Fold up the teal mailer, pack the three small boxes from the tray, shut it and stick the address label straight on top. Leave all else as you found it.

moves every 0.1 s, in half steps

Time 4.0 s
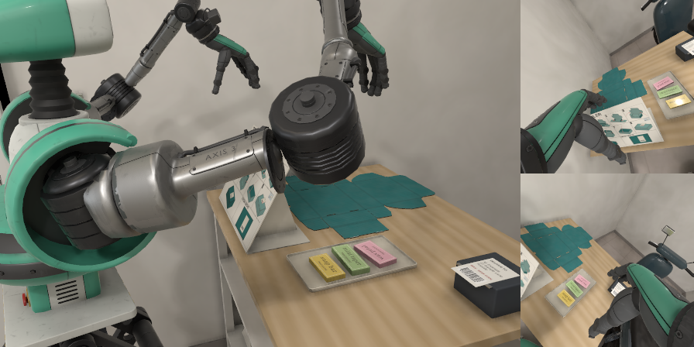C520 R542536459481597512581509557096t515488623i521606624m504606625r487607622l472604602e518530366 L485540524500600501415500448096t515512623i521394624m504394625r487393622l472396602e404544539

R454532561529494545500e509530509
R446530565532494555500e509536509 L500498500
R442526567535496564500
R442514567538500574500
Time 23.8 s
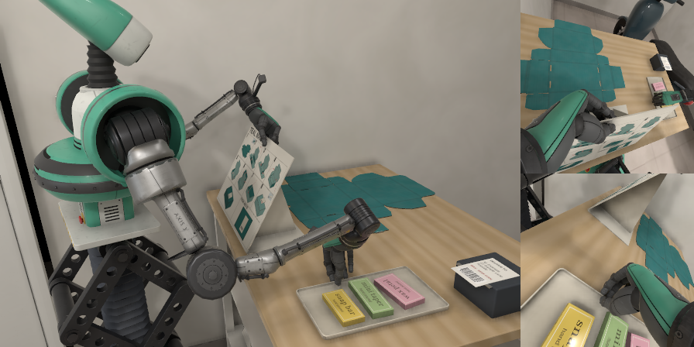C520 R541651468503600492471508595001t515539624i521555625m504555625r487553622l472553609e473613424 L503593573488557419416451477000t516463624i527451625m504450623r488451622l473450610e415595592

R505500443
R504500449t500500499
R504500458t500501500i500501500 Lt504470486i493514493m500504498
R505500467t500502500
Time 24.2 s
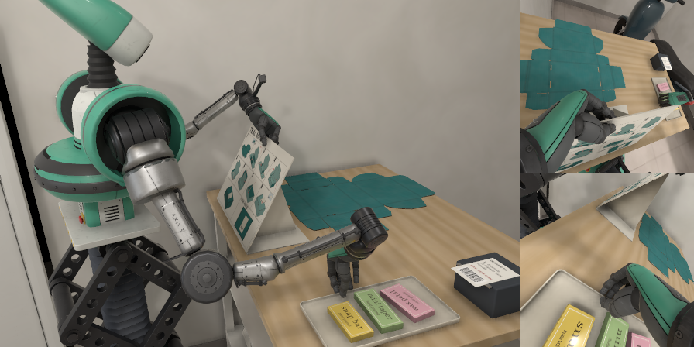C520 R542651458503600492471508595002t515538624i522556625m504555625r487553622l472553609e472611420 L503593573488557419416451477000t516462624i524450625m504450623r488451622l473450610e415595592

R502500477t501505499i499499500
Li502512495r501508495
Rt500503499i500499500
Rt500501499i500501500
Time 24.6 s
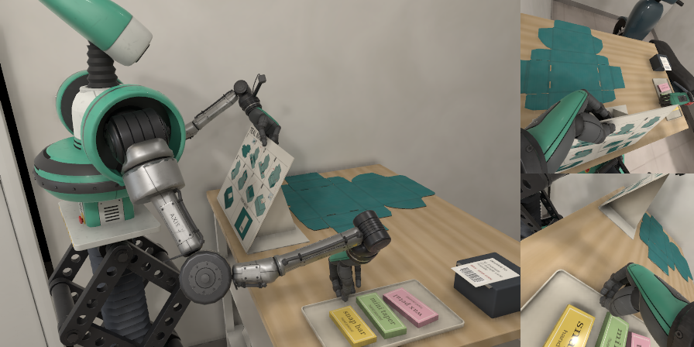C520 R542651455503600492471508595001t515539624i521555625m504555625r487554622l472553609e472610418 L503593573489557418416451478000t516462624i519450625m504450623r488451622l473450610e415595592

Rt500501500
R500496500t500501500 L500492500
R500490500t500501500i500499500m500501500r500501500 L502474501
R500476500t500499500i500501500l500501500e507490486 L506458505498492499500i498514493r501507496
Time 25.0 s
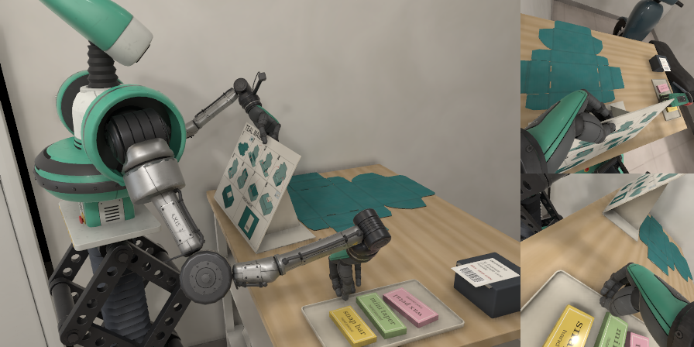C520 R542650455502600492471509595002t515539624i521556625m504555625r487554622l472553609e472610418 L504590573489556418416451477000t517462624i522449625m504449623r488451621l473450610e415594592

R500462500t500498500m500502500r500503500l500502500e510482474 L510458516498486499500
R499452502t500495500i500505500m500506500r500508500l500507500e513476468 L511462527497478501500
R497446505500498500500t500490500i500511501m500511500r500510500l499513500e514474469 L514464535499472502500
R498448523501500498500t500485500i500515501m500514500r500514500l500518500e515472472 L519472540499466502500t501470486i494515493
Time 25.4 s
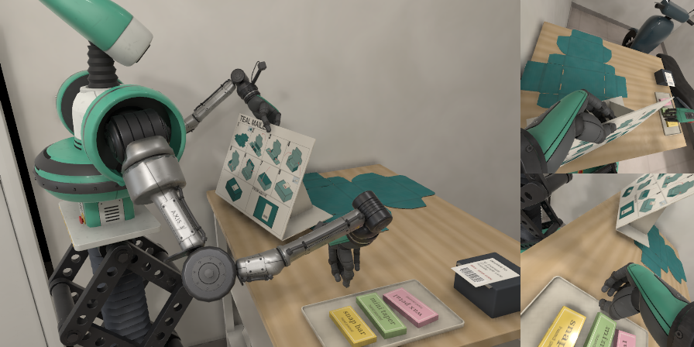C520 R542640456503600491470509595017t515532624i521564625m504564625r487563622l472563609e475606412 L507583579503556417421451463000t518462624i525450625m504450623r487451621l473450610e416591594

R500456553503502495500t500482500i500518500m500516500r500515500l501515501e517478483 L523486544500462500500
R503466574506504492500t500481500i500518500m500517500r500517500l500517500e517492506 L524496549500460500500
R507478583506504492500t500482500i500518500m500518500r500519500l500517500 L525500551499456502500
R513490586506506492500t500482500i500517500m500517500r501518500l501517498 L527500555499454502500
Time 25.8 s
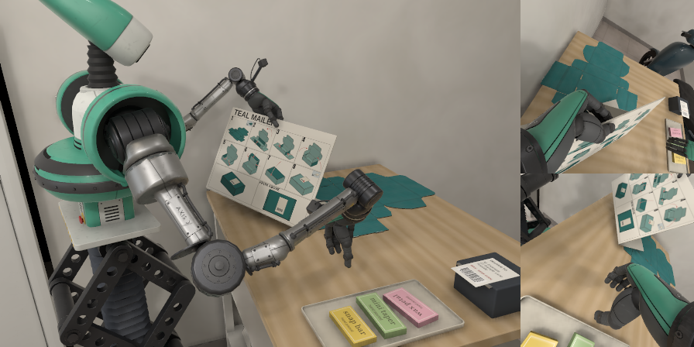C520 R543634471508600494473508596063t514509624i521587626m503586625r487585622l472587610e478604413 L513582589528556422435450442000t516461624i520449625m504450623r487452620l473450610e415591595

R516496585504506491500t501484501i500517500m501517500r500518500l501514496 L531500556499452502500
R518498584504504491500t501485500i500515499m501517500r500518499l500513494 L530500558502450501500
R518498584506504492500t500487499m500513500l500509496 L532498559502450501500
R516500585507504490500i500504499r500507499l499507497 L532498559499450502500i500515493m501505497r501504498
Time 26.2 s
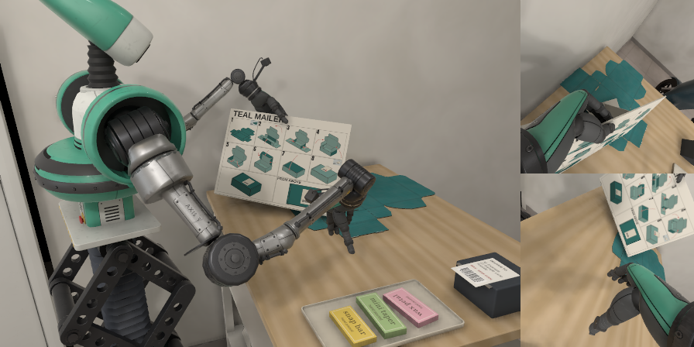C520 R547634489513599496477507597096t515490624i521605625m504605626r487605621l473600605e483605422 L521582602553556436459451423000t515462624i519449625m504450623r487452620l473450610e415590595

R516500583505504489500l499506497 L535500558499450502500
R518500584505504489500 L535502558501452503500
R518500584506506492500 L535500556502456501500
R516500585506506492500 L535498556500458500500
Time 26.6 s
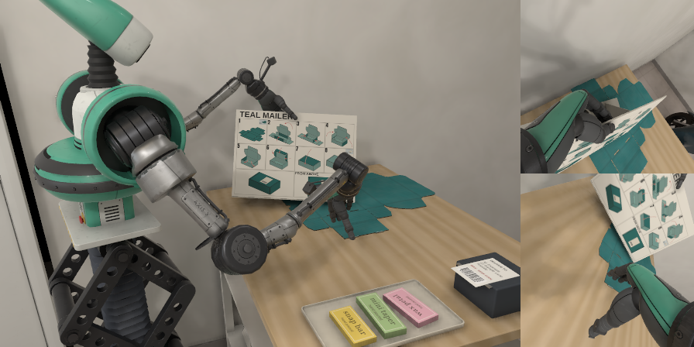C520 R551634506519598499481505598096t515488623i521606624m504606626r487606621l472604602e487606432 L529582615571556457486451414000t515462624i519449625m505449623r487452620l473450610e420588594

R516500583504504491500 L536498555500460500500
R518500584505504489500 L535498552499464502500
R518500584505504489500 L533500551499470502500
R518500584505504489500 L532500550500476500500
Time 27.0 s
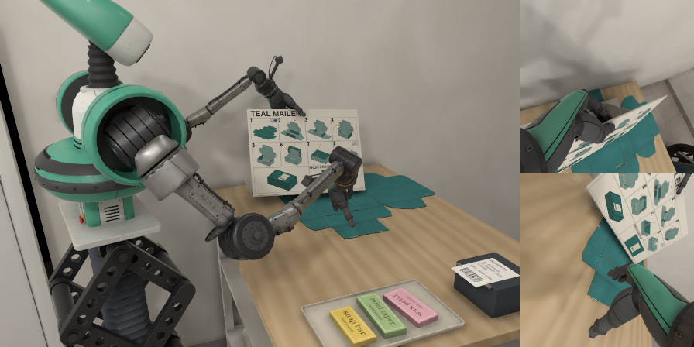C520 R555634524526597501484503599096t515488623i521606624m504606626r487606621l472604602e490605444 L536582628579556474507450414000t515461624i519449625m505449623r487452620l473450610e427582593

R516500583504504491500 L529498547502484501500
R516500585506506492500 L526498543
R516500585507506490500 L526498539500498500500
R516502585505504489500 L521498534
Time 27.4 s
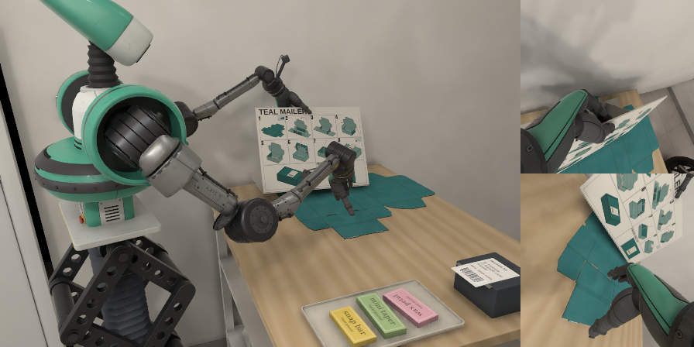C520 R559634542532595503487501599096t515488623i521606624m504606626r487606621l472604602e492603457 L542582637580556479512450414000t515461624i519449625m505449623r487452620l473450610e433575591

R516504585505504489500 L518496528
R510514582504504491500e513472548 L513498519
R505526580506504492500e514470540
R499540572507504490500e501480540 Lr501503499
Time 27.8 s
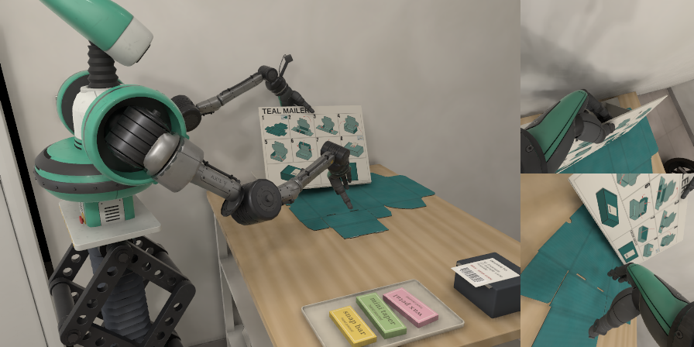C520 R561636557537593504490500599096t515488623i521606624m504606626r487607621l472604602e495597468 L544582641580556479512450414000t515461624i519449625m505449623r487452620l473450610e436570590

R490552564507504490500 L499496497
R486548544503504493500
R491528520
hold
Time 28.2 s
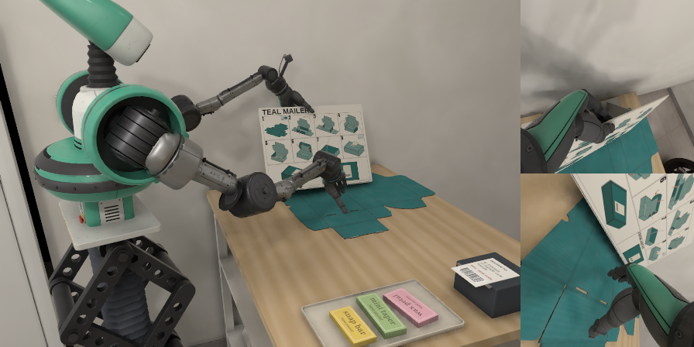C520 R559645567541591506492498600096t515488623i521606624m504606626r487607621l472604602e492595475 L544582641580556479512451414000t515461624i519449625m505449623r487451621l473450610e436569590

hold
hold
hold
hold
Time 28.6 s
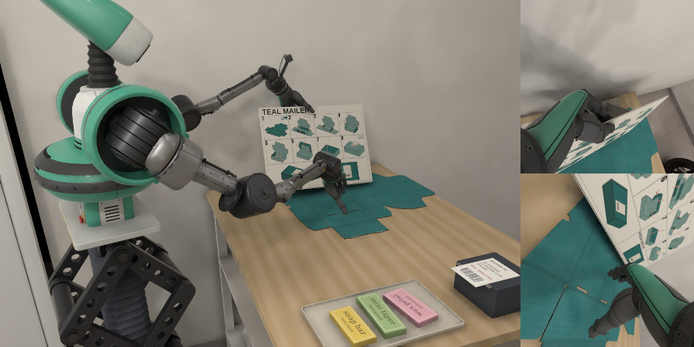C520 R559645567542591506492497600096t515488623i521606624m504606626r487607621l472604602e492596475 L544582641580556479512451414000t515461624i519449625m505449623r487451621l473450610e436569590

L498496499
hold
L498496499
hold
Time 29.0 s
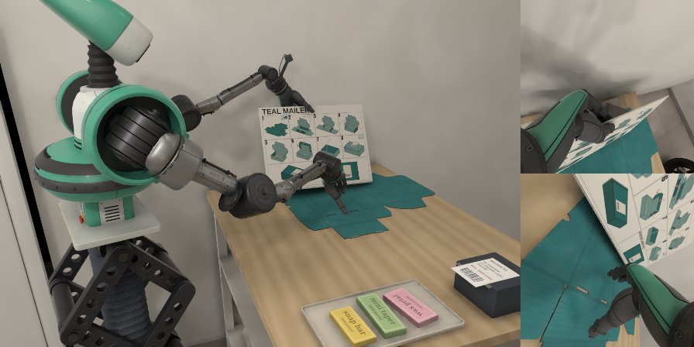C520 R559645567541591506492497600096t515488623i521606624m504606626r487607621l472604602e492596475 L544582641580556479512451414000t515461624i519449625m505449623r487451621l473450610e436569590

hold
R498508499 L499492497
R498518499 L500488496
R499526497 L501486494
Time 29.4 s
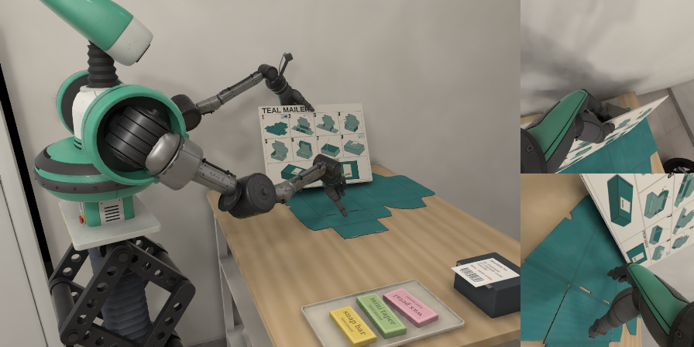C520 R559648567541591506492497600096t515488623i521606624m504606626r487607621l472604602e492596475 L544581640580556479512451414000t515461624i519449625m505449623r487451621l473450610e436569590

R499524497 L501486494
R499520497 L500486496
R498514499 L498486495
R500512500
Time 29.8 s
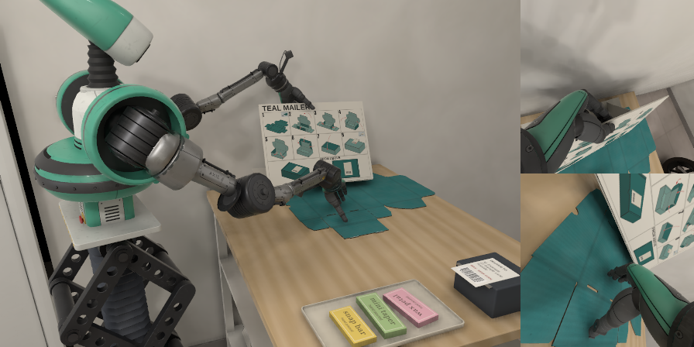C520 R559652567542591506492497600096t515487623i521606624m504606626r487607621l472604602e491596476 L544578639580556479512451414000t515461624i519449625m505449623r487451621l473450610e437568590

R497510501 L498494499
R498510499
Rt502502501
R501508498500500500500
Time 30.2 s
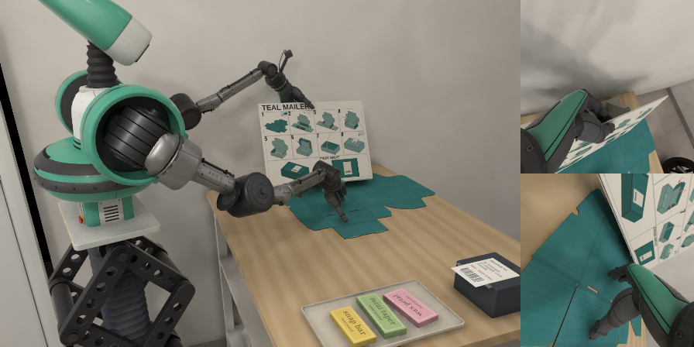C520 R559652567542591506492497600096t513486622i520605624m504606626r487607621l472604602e491596476 L544578639580556479512451414000t515461624i519449625m505449623r487451621l473450610e437568590

hold
Rt503503501i502501500
Rt503503501
hold
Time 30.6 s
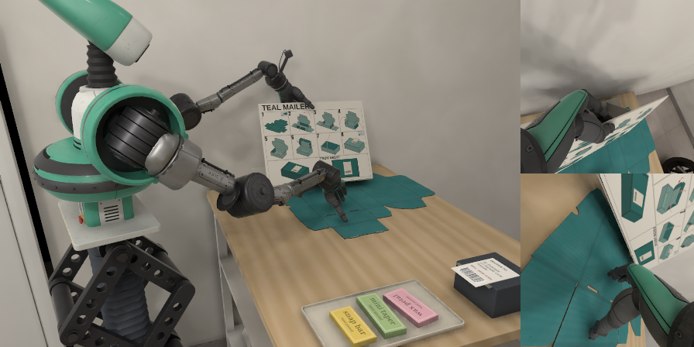C520 R559652567542590506492497600096t514486622i521606624m504606626r487607621l472604602e491596476 L544578639580556479512451414000t515461624i519449625m505449623r487451621l473450610e437568590

Rt504504502
L502500501
hold
L503500499t502471486i500516493m500506496
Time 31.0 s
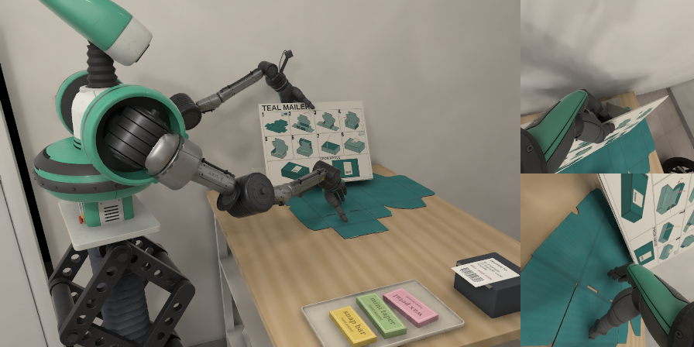C520 R559652567542590506492497600096t514487623i521606624m504606626r487607621l472604602e491596476 L544578639580556479512451414000t515461624i519449625m505449623r487451621l473450610e437568590

Rt504504502
Li498514494
Rt504505502 Li494508497
R493510492 Lt503470486i495508497r502507497l501502499
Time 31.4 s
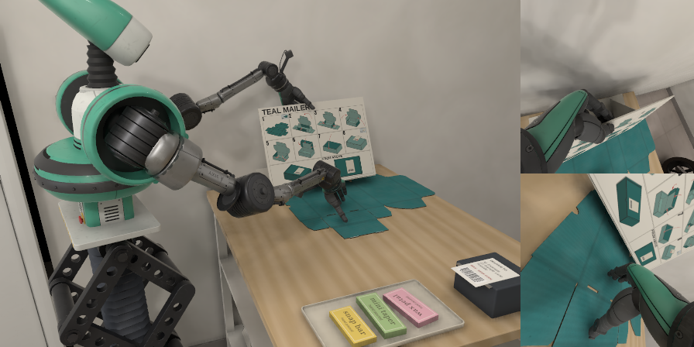C520 R559652567542590506492497600096t515487623i521606624m504606626r487607621l472604602e491596476 L545578639580556479512451414000t514461624i521448626m505449623r487449622l473450610e437568590

R484510482 Li499514494l500502499
R473510468500500504500 Lt504472487i498517493r501505497
R466508455499500506500t507502501
R460508448499500506500t508500500e490538431 Lt503471486i495513494m499506498r500503499
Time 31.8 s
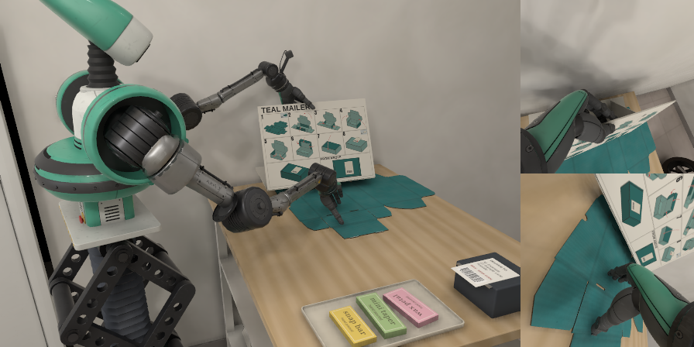C520 R555652562541591506492497600096t512492624i521607624m504606626r487607621l472604602e489602468 L545579639580556479512450414000t515462624i527451625m505450622r488450621l472451609e437568590

R456510444499500506500t509498500e488534426 Li493508496r501504498
R452510442499500506500 Lt505469485i494509496m500505498r501506497l502502499
R451510439498500508500t509496499 Lt506471486i497514494
R454510443t508497499 Li497517492r501504498l500500501
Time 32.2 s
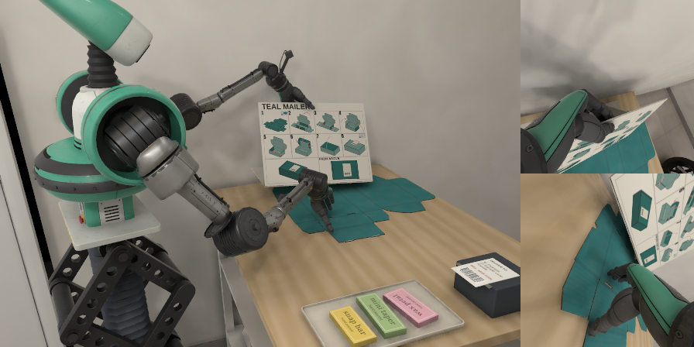C520 R545652550538592505492498600096t515489623i522606624m504606626r487607621l472604602e486608454 L545579639580556479512451414000t515461624i524448626m504449623r488451621l474452608e437568590

R457510447499502506500
R460510453501502507500t507498500 Li494514493m500506497l499500500
R468510461501500507500t508499500 Li493511495m500505497l501501499
R478510472t507500500i500499500 L500498500
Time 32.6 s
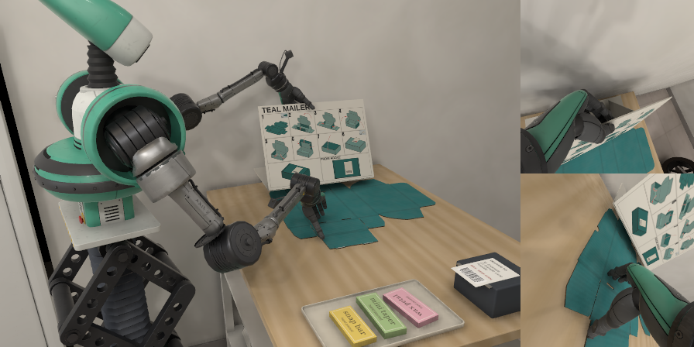C520 R538652541535594505492497600096t517486623i521606624m504606626r487607621l472604602e483611444 L545579639580556479512451414000t514461624i520448626m504449623r488450621l473452609e437568590

R488510483t506501500 Li499515494l500500499
Rt505501500 Li500517492r500503499l499500500
R498510495499500502500t506501500
Rt505501500i501503499 Li494515493m500505498
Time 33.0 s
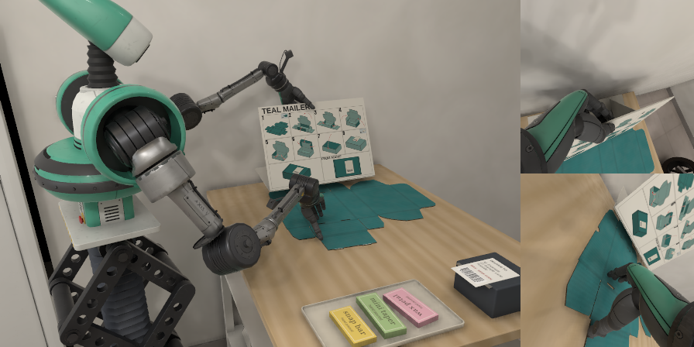C520 R537652540535594505492497600096t517487622i521604625m504606626r487607621l472604602e482611442 L545578639580556479512451414000t515461624i521448625m504448623r487449622l472451609e437568590

Lr501506497l502501500
Rt505502501i501503499 Li500516493l501500500
R497510496t505503501 Li503518492r501504498
Ri501502499
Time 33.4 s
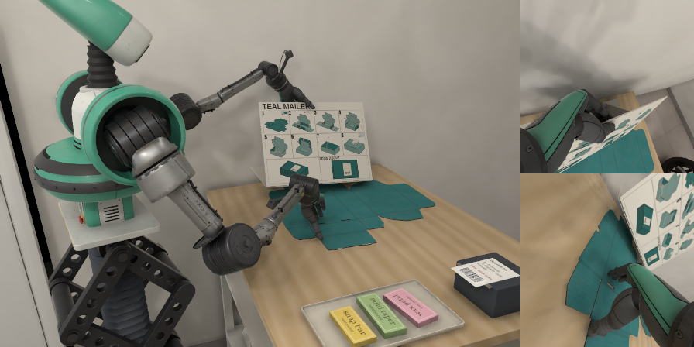C520 R537652540535594505492498600096t517488623i521605624m504606626r487607621l472604602e482611442 L544578639580556479512451414000t516461624i520448626m504449623r488451621l473451609e437568590

Rt506503500i501502499 Li499517492r500502499
hold
Rt507504501
Rt506503501 Lt502471486i496514494
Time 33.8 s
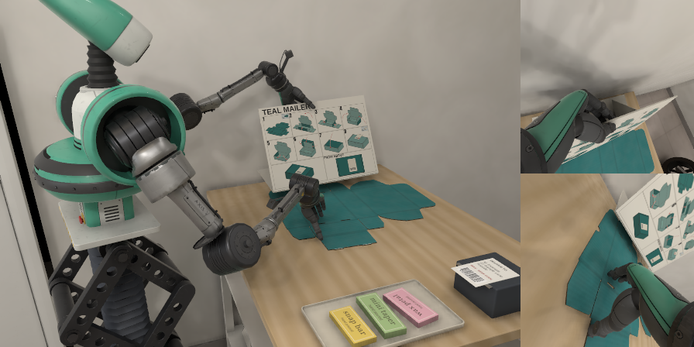C520 R537652540535594505492498600096t517488622i521605624m504606626r487607621l472604602e482611442 L545578639580556479512451414000t517462624i524449625m504449623r487449621l473451609e437568590

Rt505503501i501503499
Rt504503501
Li501518492
Rt503503500i501502499
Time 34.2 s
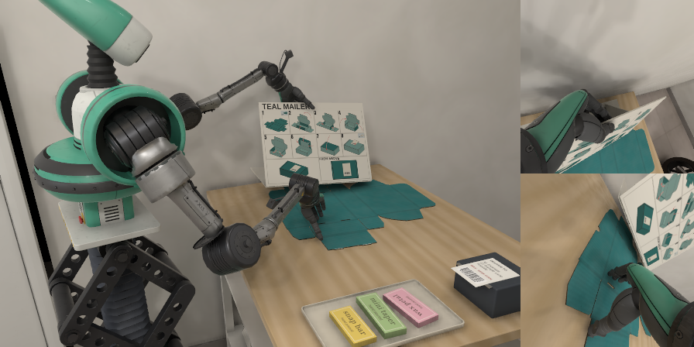C520 R537652540535594505492498600096t517488623i521606624m504606626r487607621l472604602e482611442 L544578639580556479512451414000t515461624i520448626m504449623r487451620l473451609e437568590

Rt503503500
Rt502503500 Li499517492
Rt502504501 Li498515493
hold
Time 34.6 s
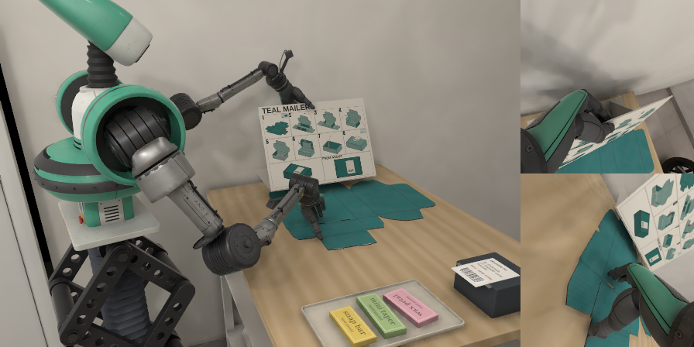C520 R537652540534594505492498600096t516488622i521606624m504606626r487607621l472604602e482611442 L545578639580556479512451414000t515461624i518448626m504448623r487450621l473451609e437568590

Rt503503501 Li501517493
hold
hold
hold
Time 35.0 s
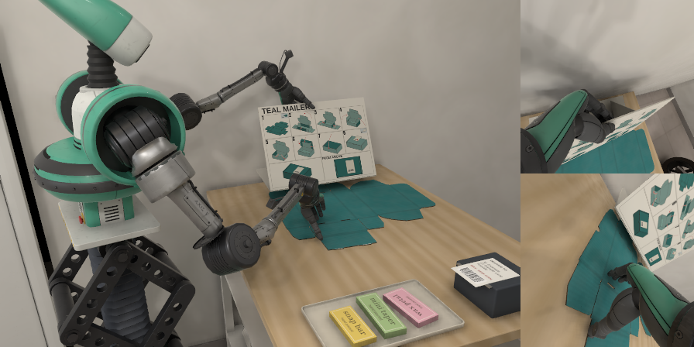C520 R537652540534594505492498600096t516488622i521605624m504606626r487607621l472604602e482611442 L544578639580556479512451414000t516461624i521449626m504449623r487449621l473451609e437568590

Ri501503498 Li498515493
Ri502504498
hold
Ri502505498
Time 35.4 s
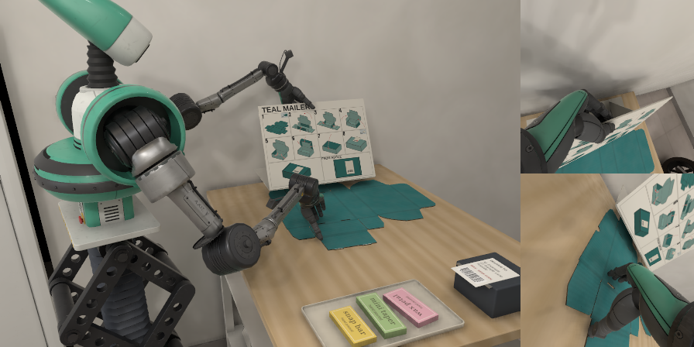C520 R537652540535594505492498600096t516488622i521606624m504606626r487607621l472604602e482611442 L544578639580556479512451414000t516461624i521448626m504449623r487449621l473451609e437568590

hold
Ri501505497
hold
hold
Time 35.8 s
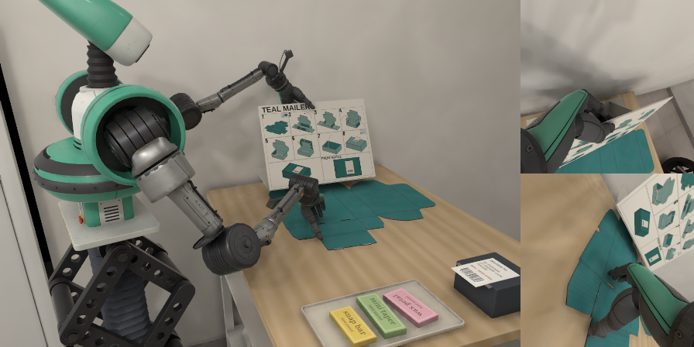C520 R537652540535594504492498600096t516488622i521607624m504606626r487607621l472604602e482611442 L544578639580556479512451414000t516461624i521448626m504449623r487449621l473451609e437568590

hold
Lt502472487i499516493m501506497
hold
Ri501505497
